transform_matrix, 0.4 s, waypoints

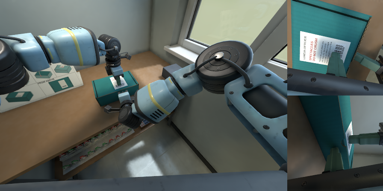R 576 96 51, 90 27 -35, 32 15 94, 0. L 634 123 88, 0 1 -100, -90 -43 -1, 0. Base. Head -2 49. Camera 209 -3 455, 66 -3 -75, -4 -100 0
right matrix: -0.300 0.319 0.899 0.576 0.953 0.147 0.266 0.096 -0.047 0.936 -0.348 0.051; gripper: 0.000
left matrix: 0.431 -0.903 0.004 0.634 -0.903 -0.431 0.005 0.123 -0.003 -0.006 -1.000 0.088; gripper: 0.000
base: 0.000 0.000 0.000
head: -0.039 0.849

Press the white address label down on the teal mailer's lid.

right matrix: -0.298 0.323 0.898 0.578 0.953 0.147 0.263 0.096 -0.047 0.935 -0.351 0.051
left matrix: 0.428 -0.904 -0.009 0.616 -0.904 -0.428 0.002 0.115 -0.006 0.007 -1.000 0.084
head: -0.038 0.849
